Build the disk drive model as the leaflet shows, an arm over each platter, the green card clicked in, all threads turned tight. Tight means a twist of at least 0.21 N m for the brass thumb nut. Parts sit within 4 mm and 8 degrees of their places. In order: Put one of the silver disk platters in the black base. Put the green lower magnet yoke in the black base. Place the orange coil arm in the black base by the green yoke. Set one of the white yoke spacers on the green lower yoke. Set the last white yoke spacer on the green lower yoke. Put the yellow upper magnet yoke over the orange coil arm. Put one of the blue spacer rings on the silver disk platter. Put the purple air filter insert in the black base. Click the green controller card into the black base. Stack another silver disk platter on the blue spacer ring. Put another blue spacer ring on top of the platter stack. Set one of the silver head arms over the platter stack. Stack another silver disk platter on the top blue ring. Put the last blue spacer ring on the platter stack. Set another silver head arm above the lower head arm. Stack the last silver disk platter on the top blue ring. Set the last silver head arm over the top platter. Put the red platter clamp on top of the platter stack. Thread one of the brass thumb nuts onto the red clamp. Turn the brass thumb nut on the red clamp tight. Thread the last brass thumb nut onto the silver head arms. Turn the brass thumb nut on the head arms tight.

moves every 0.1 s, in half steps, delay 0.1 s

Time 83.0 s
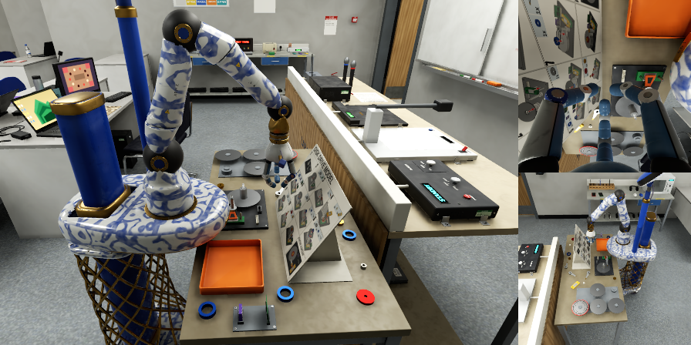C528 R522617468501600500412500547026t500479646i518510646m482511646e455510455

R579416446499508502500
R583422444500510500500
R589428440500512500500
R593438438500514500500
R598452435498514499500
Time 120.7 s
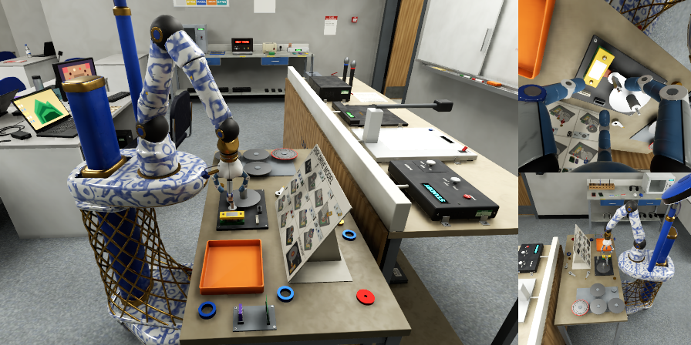C528 R478643483499599512496488599063t500461641i534520641m466519641e437514492

B524460500
B528452500
B531447499
B533443499
B535441500
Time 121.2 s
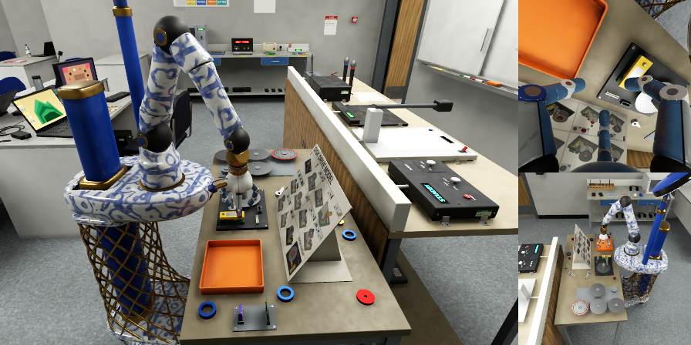C528 R488643457499599512496488599063t500461641i534520641m466519641e448514465

B533444500
B530449499
B528453500
B523462500
B517471500
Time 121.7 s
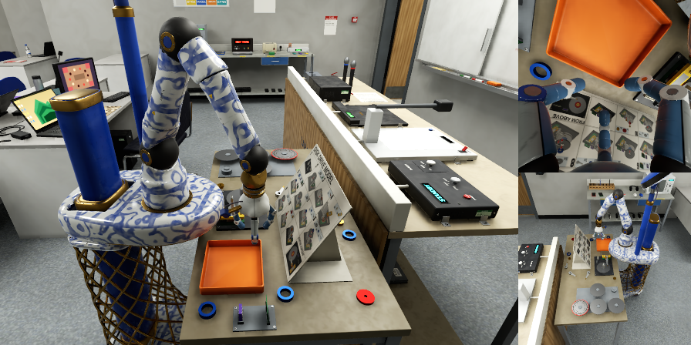C528 R500643428499599513496487599063t500461641i534520641m466519641e459514437

B510483499
hold
hold
hold
hold
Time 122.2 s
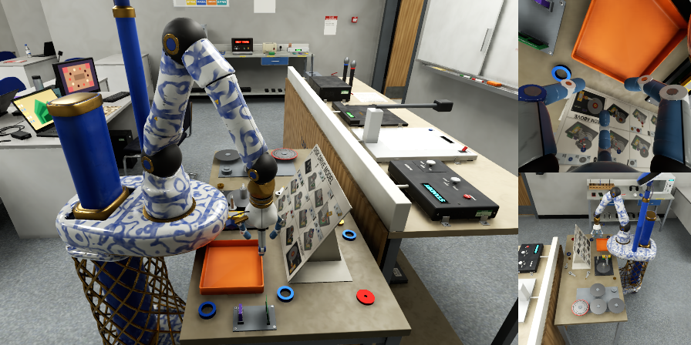C528 R502643422499599513496487599063t500461641i534520641m466519641e461514433

hold
hold
hold
Rt500497502i502501502m497502502
Rt500485506i512507506m487508506
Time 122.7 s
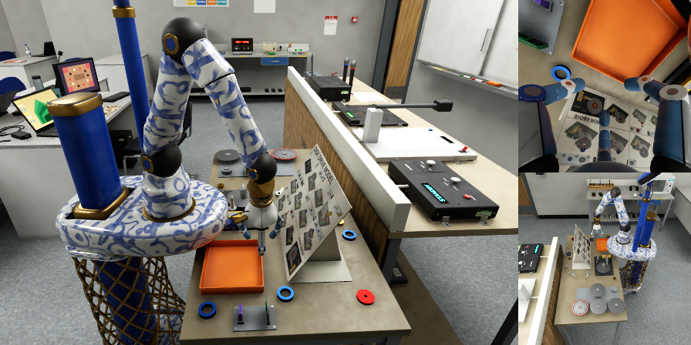C528 R502643421499599512496487599064t500460641i535520641m465520641e461514433

Rt500470507i525515507m477514507
Rt500466505i528516505m470518504
Rt500472500i525514500m479512501
Rt500487498m485509498
Rt500494498m493504498
